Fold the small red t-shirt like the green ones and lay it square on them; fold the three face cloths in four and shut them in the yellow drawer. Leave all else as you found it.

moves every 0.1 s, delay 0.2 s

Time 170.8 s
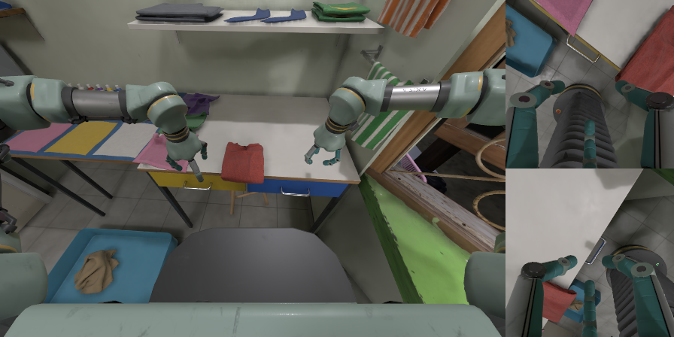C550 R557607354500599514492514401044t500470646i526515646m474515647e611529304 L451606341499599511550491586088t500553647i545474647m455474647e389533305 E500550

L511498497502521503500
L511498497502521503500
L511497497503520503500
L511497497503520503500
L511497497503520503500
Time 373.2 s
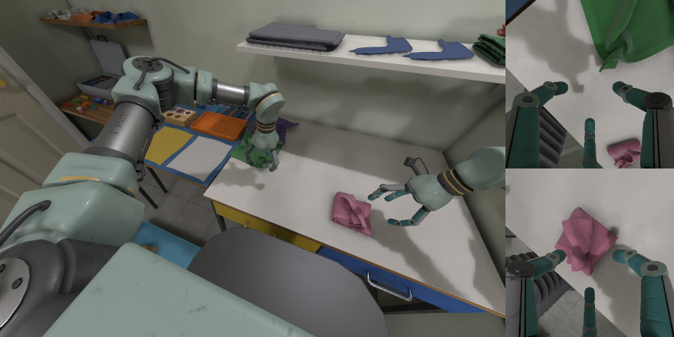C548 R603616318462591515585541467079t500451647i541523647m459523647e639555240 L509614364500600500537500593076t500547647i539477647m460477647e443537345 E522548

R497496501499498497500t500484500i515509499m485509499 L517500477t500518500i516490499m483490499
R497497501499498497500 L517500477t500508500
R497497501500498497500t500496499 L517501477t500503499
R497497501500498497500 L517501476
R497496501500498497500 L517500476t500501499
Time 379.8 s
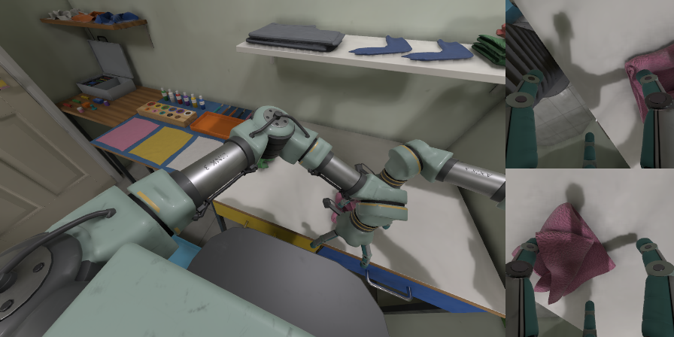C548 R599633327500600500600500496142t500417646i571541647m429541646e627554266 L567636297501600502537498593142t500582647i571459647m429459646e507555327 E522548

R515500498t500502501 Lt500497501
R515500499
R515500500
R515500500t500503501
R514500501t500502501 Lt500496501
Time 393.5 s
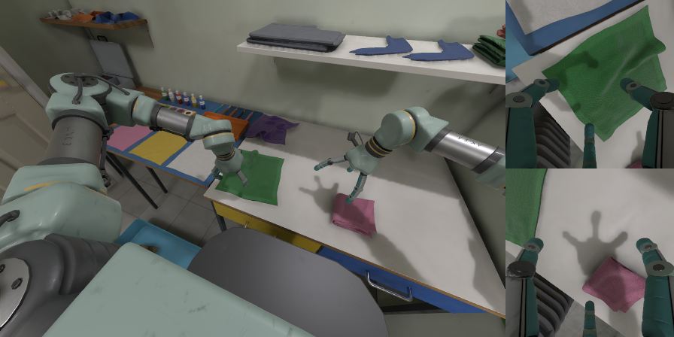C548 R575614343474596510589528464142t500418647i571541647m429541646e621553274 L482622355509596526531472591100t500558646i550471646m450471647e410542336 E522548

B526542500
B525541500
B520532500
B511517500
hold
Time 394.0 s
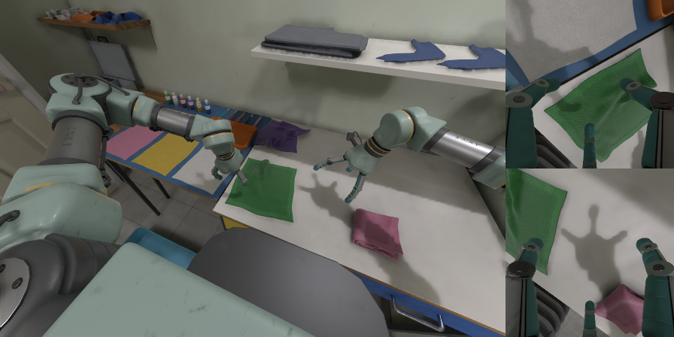C549 R575615343475596509589527464142t500418647i571541647m429541646e623553271 L483623354510596525531473591100t500558646i550471646m450471647e413542332 E522548

hold
hold
hold
hold
hold
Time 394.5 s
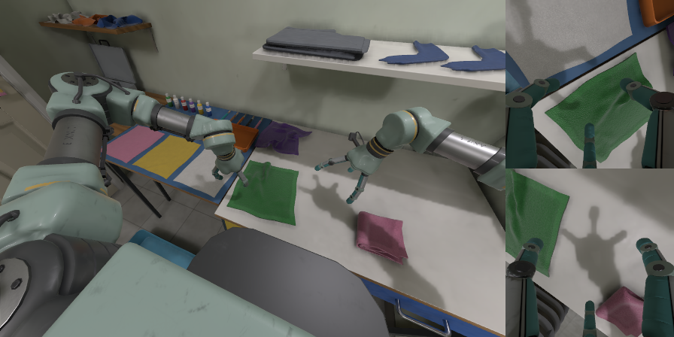C548 R574614343474596511589528464142t500418647i571541647m429541646e621553275 L482622355509596527531472591100t500558646i550471646m450471647e410541338 E522548

hold
hold
hold
hold
hold
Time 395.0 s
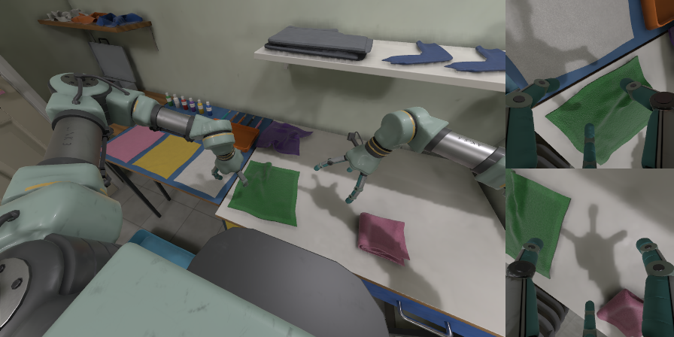C548 R575614343475596510589527464142t500418647i571541647m429541646e621553274 L482622355509596526531472591100t500558646i550471646m450471647e410542336 E522548

R493501499500499500500 L500498501t500495500i495503500m504503500
R486503499500498500500 L500497501499500500500t500488500i489506500m510506500
R477505499500497500500 L501496503498500501500i489506500m510506500
R472507500500497500500 L500495504497500501500t500492500i490506500m510506500
R468508500500497500500 L501495505497501501500t500492500i490506500m510506500
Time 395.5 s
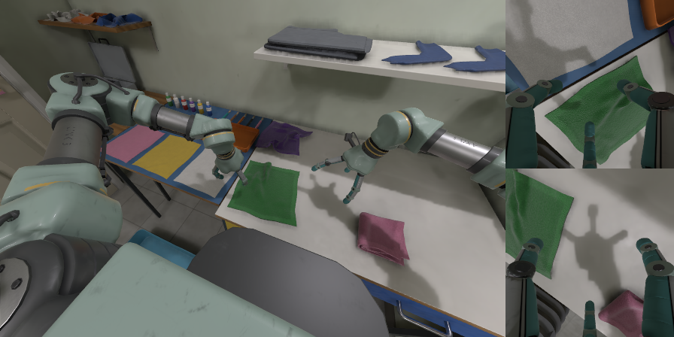C548 R572615343474596510590527465142t500418647i571541647m429541646e621553275 L482622355509596525531473591086t500551646i544474646m456474647e410541336 E522548

R467508500500496500500 L500494506497501501500t500489500i490506500m510506500
R467508499501496500500 L500495506497501501500t500489500i490506500m511506500
R468508499501496500500 L500494505497500501500t500488500i490506500m511506500
R468508499500496500500 L501495505497500501500t500488500i491506500m510506500
R468508500500496500500 L501494505498500502500t500493500i496503500m505503500
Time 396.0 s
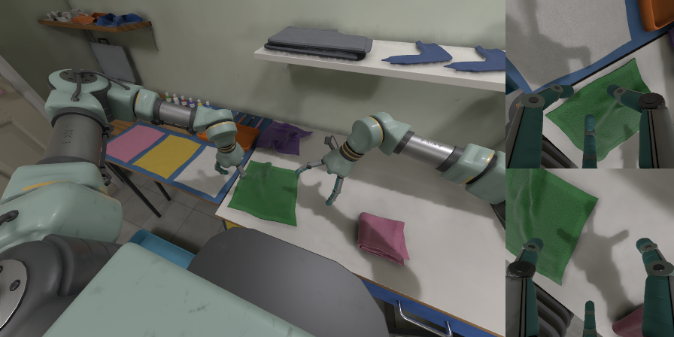C548 R557619343474596508592527470142t500418647i571541647m429541646e615556281 L482620358508598520532478592054t500536646i530483647m470483647e412540336 E522548

R468508500500496500500 L501495505498501502500t500495500i496502500m504502500
R468508500500496500500 L501495505498501501500t500497499i496502499m505503498
R468508499500496501500 L501495506497500501500t500492497i488506495m512507495
R469510499500496501500 L501494507497500501500t500498500i497502499m504503499
R472513500 L502492511495501502500t500494498i493504497m507504497
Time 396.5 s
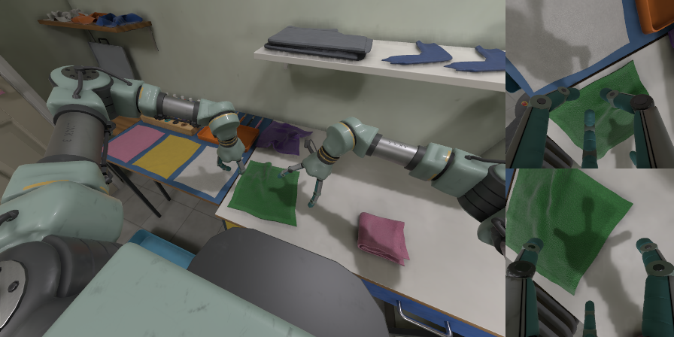C548 R542623344474596506593527476142t500418647i571541647m429541646e606558288 L483619361506598516533483593034t500526646i521488646m479488646e413539337 E522548

R477516501501498500500 L502491515493502503500t500503502i506497503m494496503
R483518502 L503491519492502504500
R488519502 L503492519492502504500
R492516502 L503493516493502503500
R496511501 L502494511495502502500
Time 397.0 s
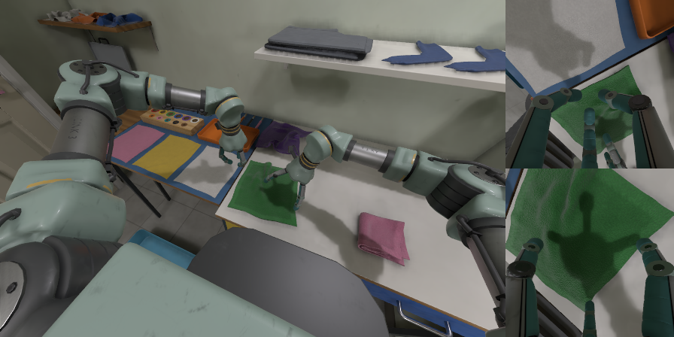C548 R531631344473596506594527480142t500418647i571541647m429541646e598563292 L483616367502600506536493593031t500524646i520488646m481488646e418537338 E522548

R498505499 L501495505m499500500
L500497501
L500498499500500500500
R500500499
Rm500499501
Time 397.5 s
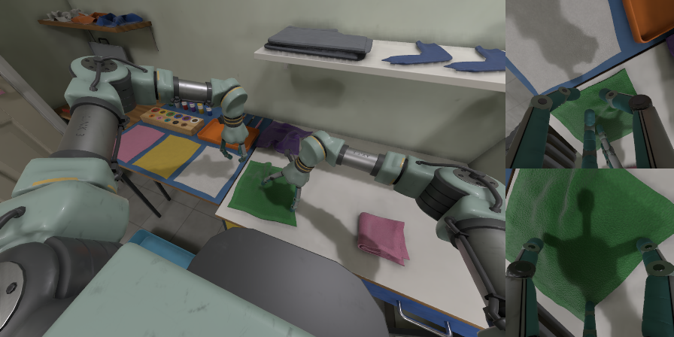C548 R529635345473596506594527480142t500418647i572542646m429541646e595566293 L483614371500600500538500593034t500525647i522487647m479487647e423536340 E522548

R501500499 L502499499
R505500497i499499500 L506499499
R510500495500501500500 L512499498
R517500493500502500500i499499500 L520499498
R522500491500503501500m501501500 L526500498
R525500490500503501500 L530500498
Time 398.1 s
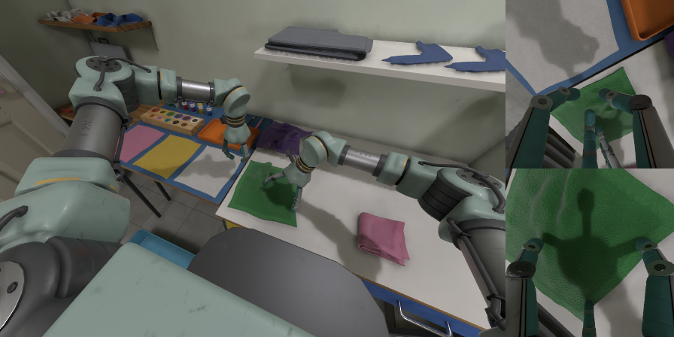C548 R531635345474596506594527479142t500418647i571540646m428539647e597566293 L486614371500600500538500593034t500525647i522487647m478487647e425536341 E522548

R525500490500503501500m501502500 L530500498
R525500490500503500500i499502501m501503500 L529499499
R525500491500503500500 L529500499
R525500490500503500500 L529500498
R525500490500503500500m501503499 L530500498
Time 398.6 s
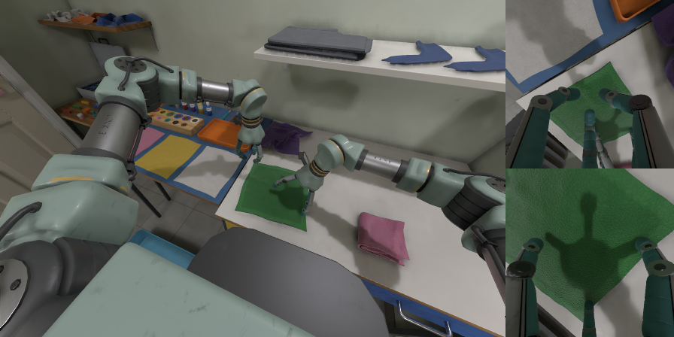C548 R541635341473596507593528475142t500418647i571540647m429540647e605566288 L499615371500600500538500593034t500525647i522487647m478487647e435537344 E522548

R525501490500503500500i498502500 L529500498
R525501490500503500500 L529500499
R525501490500503500500m501502500 L529500498
R525500490500503500500i499502499 L529500498
R525500490500503500500 L529500498
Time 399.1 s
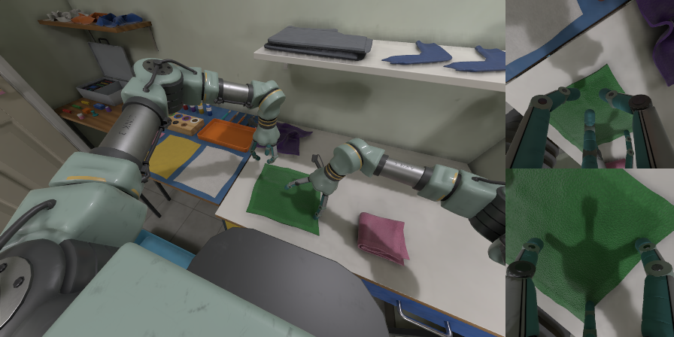C548 R551635338474596509592527471142t500418647i571540647m429541646e612565281 L511616371500600500538500593034t500525647i522487647m478487647e448538345 E522548

R525500490500503500500i500502499m501501500 L529500499
R525500490500503501500 L529500498
R524500490500503501500 L528500498
R522500491i500502500 L525500498
R518500492500502500500 L522500499
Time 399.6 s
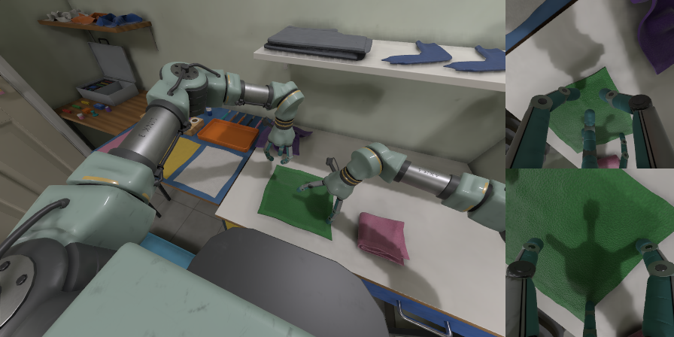C548 R563635334474596510590528467142t500418647i570541646m429541646e619565274 L526616371500600500538500593034t500525647i522487647m478487647e461540345 E522548

R514500494i500501500 L516499499
R510500495m501501501 L511499499
R506500497500501500500 L505499499
hold
Ri500501501
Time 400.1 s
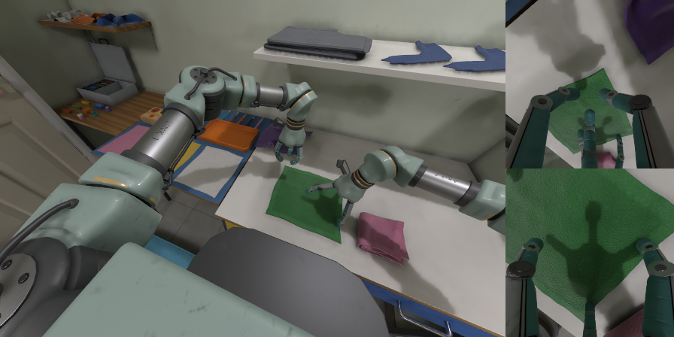C548 R570635332474596510589528464142t500418647i571542646m429542646e624564269 L534617371500600500538500593034t500525647i522487647m478487647e470541343 E522548

Rm501500500
Ri499500501
hold
Ri499500500
hold
L498499500
Ri499500500
